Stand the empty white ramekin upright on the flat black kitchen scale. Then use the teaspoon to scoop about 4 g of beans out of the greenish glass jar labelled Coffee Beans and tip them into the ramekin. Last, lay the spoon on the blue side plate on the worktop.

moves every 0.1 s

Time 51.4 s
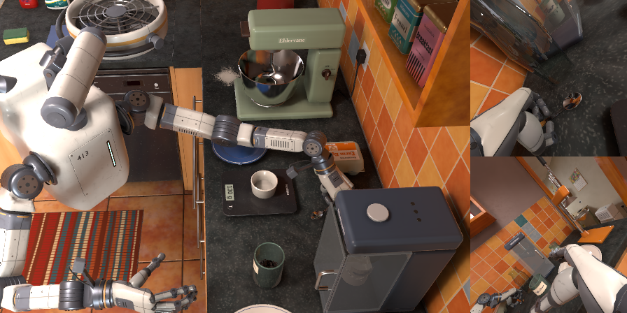C548 R468730370575511565566487426096t515488623i521606624m504606625r487607622l472604602e359764374 L574778451511599508439501580004t517468607i518441608m507457574r490459566l479461560e494737488

Li501505500
Li500504501
Li500504500
Lt500498499i500501499
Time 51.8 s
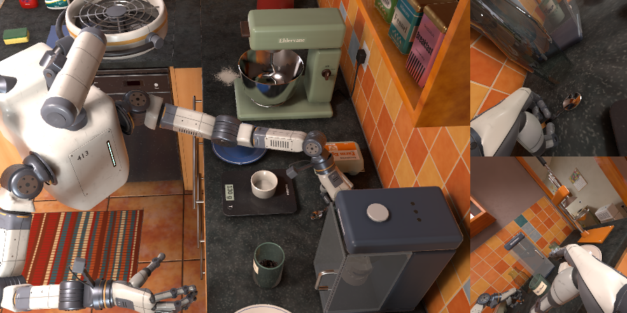C548 R468730370575511565566487426096t515488623i521606624m504606625r487607622l472604602e359764374 L574778451511599508439501580004t517471607i519447608m507457574r490459566l479461560e493738489

Lt501494498i501503498m500500498r500500498l500500498
Lt501492497i501505497m500500497r500500497l501500497
Lt501493498m500500497
Li501506497m500500497r500500497l501499497
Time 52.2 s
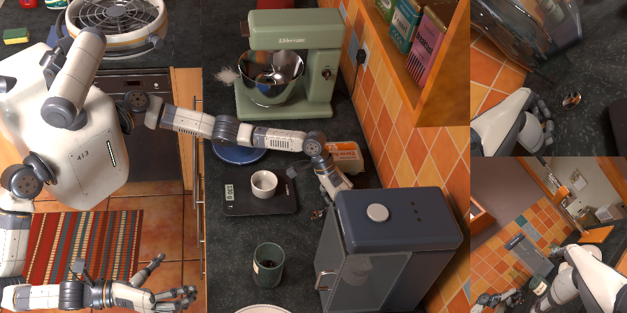C548 R468730370575511565566487426096t515488623i521606624m504606625r487607622l472604602e359764374 L574778451511599508439500580000t518467607i519447607m507457571r490460563l479461557e493738489

Lm500500497r500500497
L501501500m500500497l500500498
Lm500500497r500500497l500500498
hold
Li501507496m500500497r499499497l500499498
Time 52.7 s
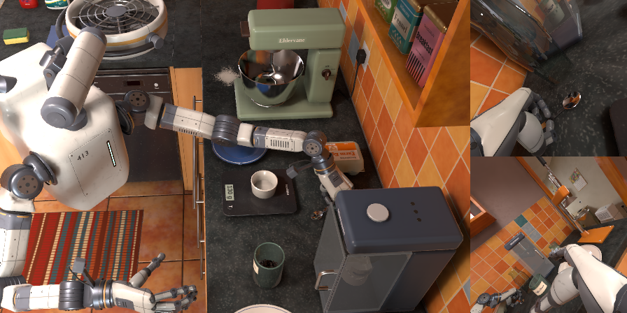C548 R468730370575511565566487426096t515488623i521606624m504606625r487607622l472604602e359764374 L574778451511599508439500580000t518466607i519447607m507457566r491460559l479460554e494737488

hold
hold
Lm499500503r500500503l500500499
hold
Lr499500503
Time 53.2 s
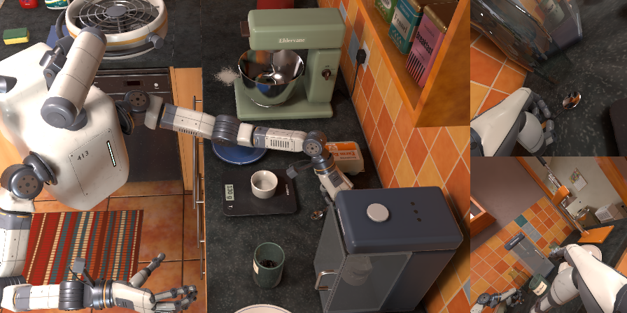C548 R468730370575511565566487426096t515488623i521606624m504606625r487607622l472604602e359764374 L574778451511599508439500580000t518466607i519447607m506457567r490459560l478459552e494737488

Lm500500503r499500503
Lm500500503r499500503
Lm499500503r499500503
Lm499500503r499500503
Lm499500503r499500503
Lm500499503r500500503
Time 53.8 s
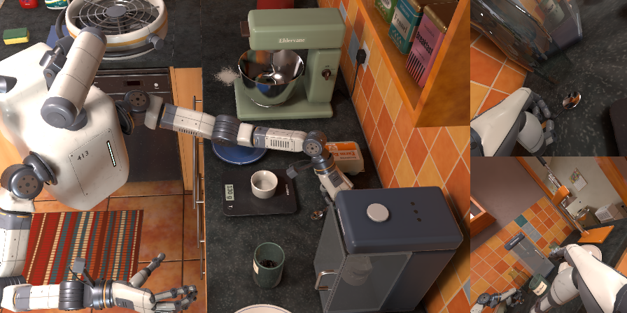C548 R468730370575511565566487426096t515488623i521606624m504606625r487607622l472604602e359764374 L574778451511599508439500580000t518466607i519447607m505457573r488459565l478460552e494737488

Lm500499503r500500503
Lm500499503r500500503
Lm500499503r500500503
Lm501503499r501502499
Lm501500503r501499503
Lm500499503r500499503
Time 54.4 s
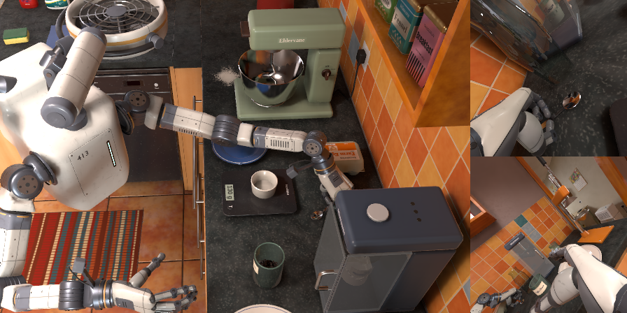C548 R468730370575511565566487426096t515488623i521606624m504606625r487607622l472604602e359764374 L574778451511599508439500580000t518466607i519447607m506458575r489460567l478460552e494737488

Lm499499503r499500503
Lm499499503r499499503
Lm500499503r499499503
Lm500499503r499499503
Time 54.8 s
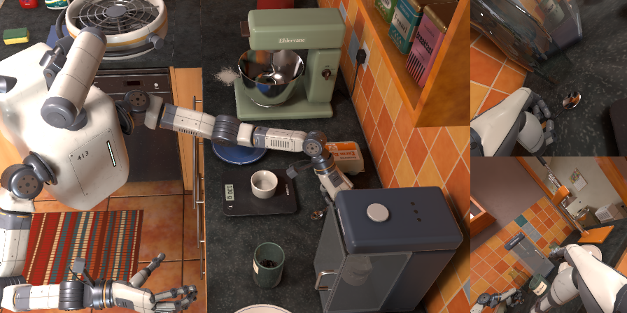C548 R468730370575511565566487426096t515488623i521606624m504606625r487607622l472604602e359764374 L574778451511599508439500580000t518466607i519447607m505456580r488458573l478460552e494737488

Lm500499503r500499503
Lm500499503r500499503
Lm500499503r500499503
Lm500498503r500499503
Lm500498503r500499503
Lm500498503r500499503
Lt500495496m500503500r501502500
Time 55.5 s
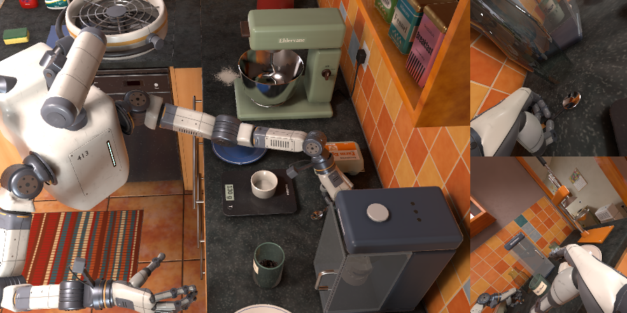C548 R468730370575511565566487426096t515488623i521606624m504606625r487607622l472604602e359764374 L574778451511599508439500580001t518466607i519447607m506454586r488457579l479459552e494737488

Lm500503500r501500502
Lr500498503
Lt500496497m500503500r499498503
Lr499498503
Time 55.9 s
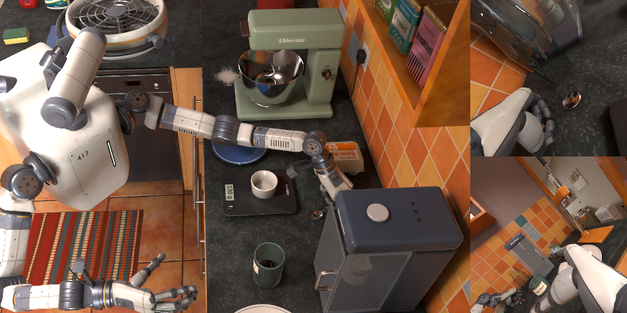C548 R468730370575511565566487426096t515488623i521606624m504606625r487607622l472604602e359764374 L574778451511599508439500580000t518466607i519447607m506458586r488456582l479459552e494737488

Lm500503500r500498503
Lm500503500r500498503
Lr500498503
Lm500503500r500498503
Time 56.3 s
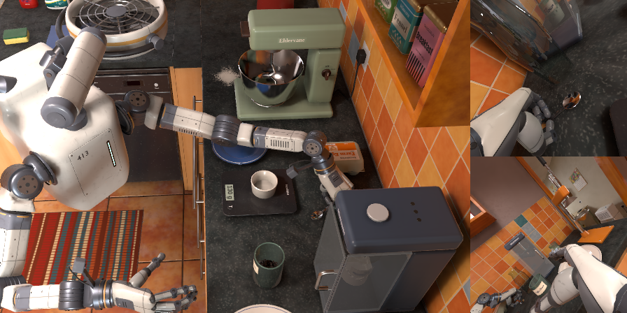C548 R468730370575511565566487426096t515488623i521606624m504606625r487607622l472604602e359764374 L574778451511599508439500580000t518466607i519447607m506461586r488453586l479459552e494737488

Lr500498503
Lr500498503
Lm500501501r500498503
Lr500497503
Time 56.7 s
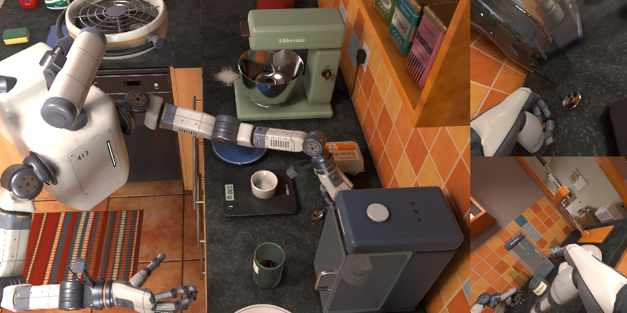C548 R468730370575511565566487426096t515488623i521606624m504606625r487607622l472604602e359764374 L574778451511599508439500580000t518466607i519447607m506463587r488451589l479459552e494737488

Lm500501501r500503500
Lm500501501r500503500
Lm500501502r500503500
Lr500503500
Lm500500502
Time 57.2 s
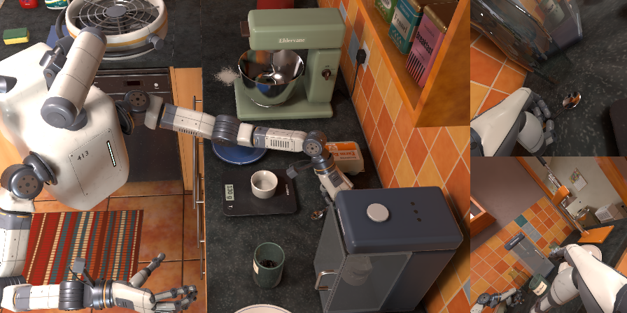C548 R468730370575511565566487426096t515488623i521606624m504606625r487607622l472604602e359764374 L574778451511599508439500580000t518466607i519447607m506464589r488454590l479459552e494737488

Lm500500502r500503500
Lr500503500
hold
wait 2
L500500500
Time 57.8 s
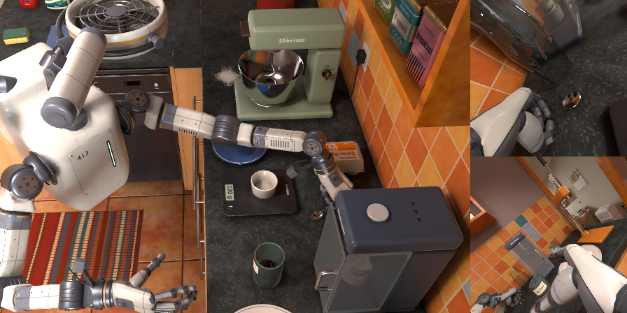C548 R468730370575511565566487426096t515488623i521606624m504606625r487607622l472604602e359764374 L574778451511599508439500580000t518466607i519447607m506464591r488458590l479459552e494737488

L500498500
L500494500
L500488500
L500481500
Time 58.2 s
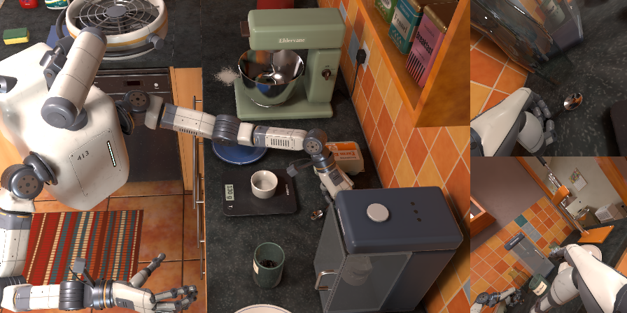C548 R468730370575511565566487426096t515488623i521606624m504606625r487607622l472604602e359764374 L574776451511599508439500580000t518467607i519447607m506464591r488458590l479459552e494736489

L500477500
L499473500
L496472501500499500500
L488473503499495501500
